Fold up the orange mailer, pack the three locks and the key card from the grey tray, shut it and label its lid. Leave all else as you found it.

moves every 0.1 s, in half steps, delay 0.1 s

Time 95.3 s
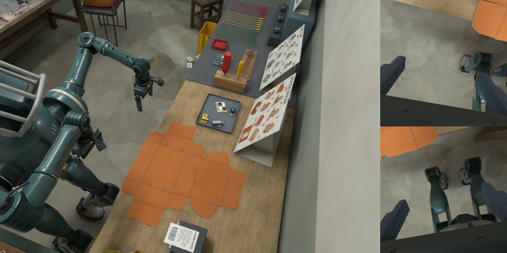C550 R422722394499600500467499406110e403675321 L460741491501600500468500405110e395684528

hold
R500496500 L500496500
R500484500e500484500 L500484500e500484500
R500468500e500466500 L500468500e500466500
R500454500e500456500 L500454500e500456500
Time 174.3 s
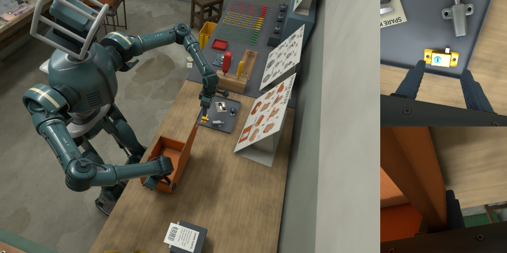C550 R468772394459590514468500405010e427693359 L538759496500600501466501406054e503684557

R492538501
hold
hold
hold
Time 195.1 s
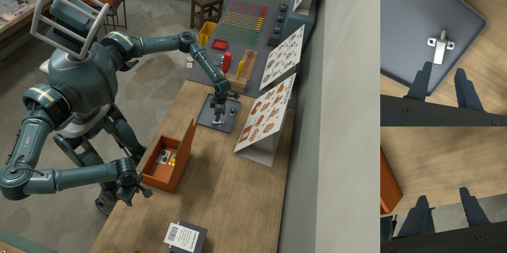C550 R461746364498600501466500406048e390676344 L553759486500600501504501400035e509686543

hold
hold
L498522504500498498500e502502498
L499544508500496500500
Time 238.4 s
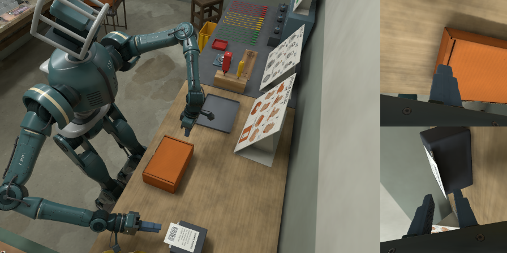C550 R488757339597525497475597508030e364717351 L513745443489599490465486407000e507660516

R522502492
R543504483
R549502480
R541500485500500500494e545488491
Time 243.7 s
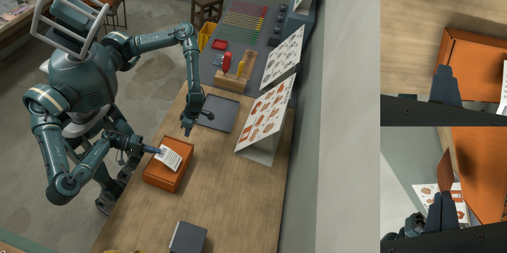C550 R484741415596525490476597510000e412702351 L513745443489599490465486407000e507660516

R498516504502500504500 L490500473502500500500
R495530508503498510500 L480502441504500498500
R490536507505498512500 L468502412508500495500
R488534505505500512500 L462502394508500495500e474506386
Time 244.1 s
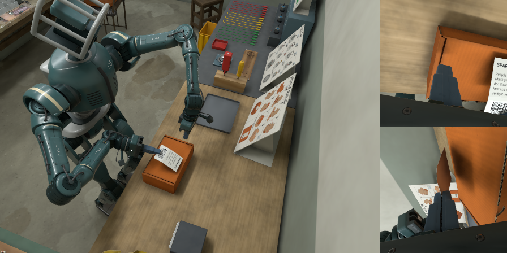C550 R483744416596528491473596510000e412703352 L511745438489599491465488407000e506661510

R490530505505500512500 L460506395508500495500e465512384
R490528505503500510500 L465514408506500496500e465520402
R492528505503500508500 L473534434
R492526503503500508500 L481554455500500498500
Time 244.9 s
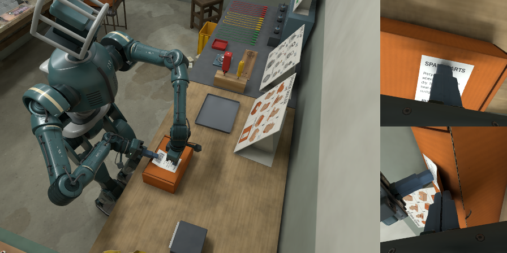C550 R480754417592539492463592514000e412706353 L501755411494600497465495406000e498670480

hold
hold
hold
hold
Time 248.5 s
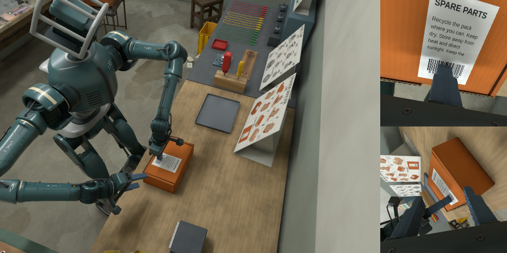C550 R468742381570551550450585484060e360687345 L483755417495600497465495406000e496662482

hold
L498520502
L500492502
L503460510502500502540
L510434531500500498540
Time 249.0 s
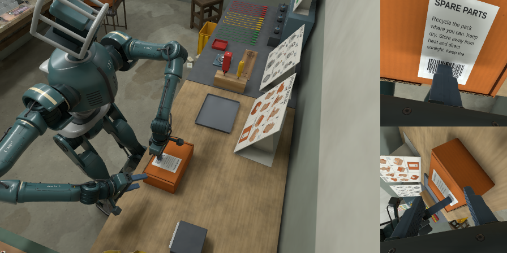C550 R468743380570551550450585484060e360687345 L483755418494600497465495407000e496662482

L516430561500500496540e507438566
L527444590500500494540e508438586
L532460610499500492539e507446602
L535468620501500490500
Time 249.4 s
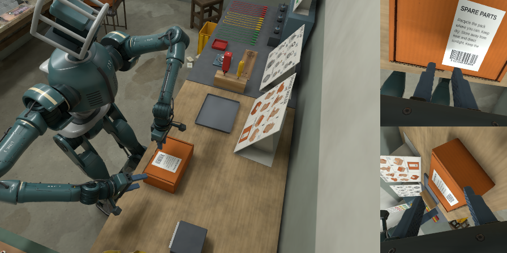C550 R468742380570551550450585484060e360687345 L485743426496600497465496406026e498650495

L535468622501500490500e511480626
L535468620501500490500e518508639
L534470614501500490500e510520638
L529476594501500492500e500528616
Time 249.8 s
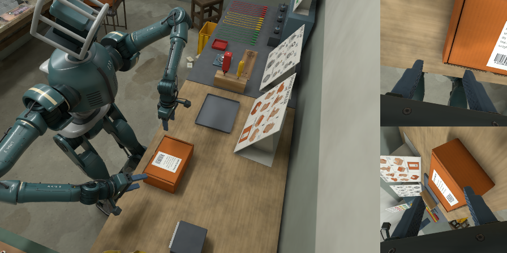C550 R468742380570551550450585484060e360687345 L493735454504600496465498406060e500646522

L521482569502500494500e496526586
L513492537
L505498514
hold
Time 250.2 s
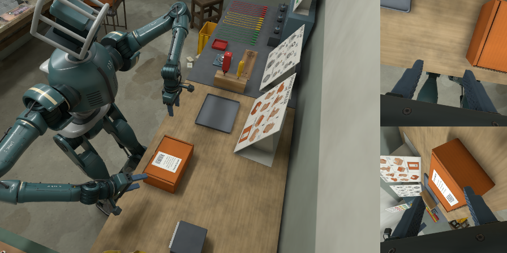C550 R468742380570551550450585484060e360687345 L497731469508600496465499406060e500650541

hold
hold
hold
hold
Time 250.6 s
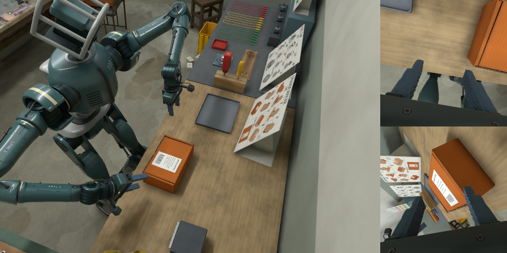C550 R468742380570551550450585484060e360687345 L497731470508600497465500407060e500650541

hold
hold
hold
hold
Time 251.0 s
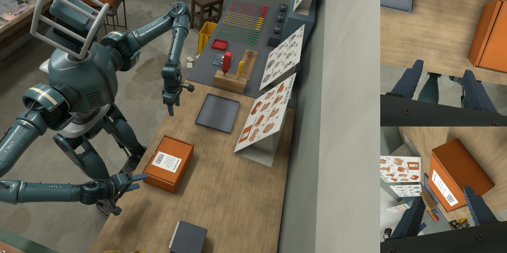C550 R468742380570551550450585484060e360687345 L497731470508600497465500406060e500650541

hold
hold
hold
hold
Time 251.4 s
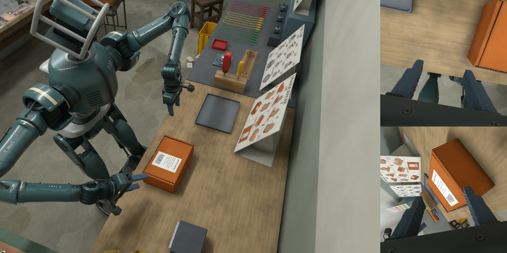C550 R468742380570551550450585484060e360687345 L497731470508600497465500406060e500650541

done
